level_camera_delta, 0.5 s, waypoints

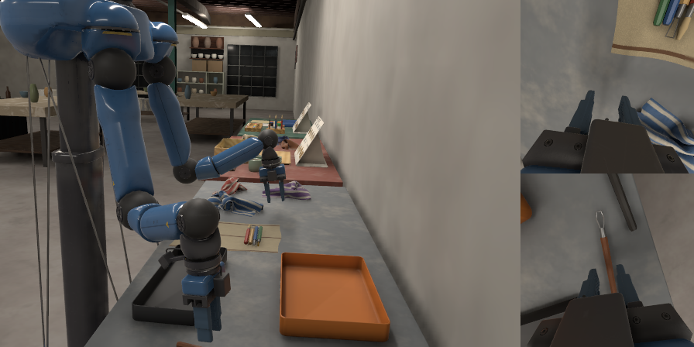R -81 488 775, 10 99 -3, -30 0 -95, 31. L 75 460 1616, 17 99 -1, -98 17 5, 42. Base. Camera 1342, 1 22 98, 100 -4 0

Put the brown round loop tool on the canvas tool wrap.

R499504498500500500500 L500500500 B500500500
